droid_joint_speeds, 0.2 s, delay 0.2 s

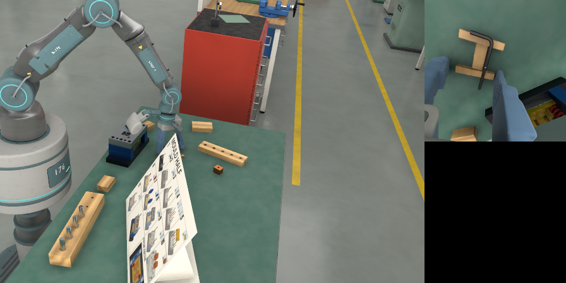R joints -23 39 108 -4 38 -110, 492 185 15, -8 -8 -99, -69 -71 11, 81. Torso joints 195. Base. Camera 906 -1093 924, -14 83 -53, 97 23 11

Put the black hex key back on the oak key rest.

[0.00, 0.01, -0.02, 0.00, 0.01, 0.01, 0.54, 0.000, 0.000, 0.000, 0.00]
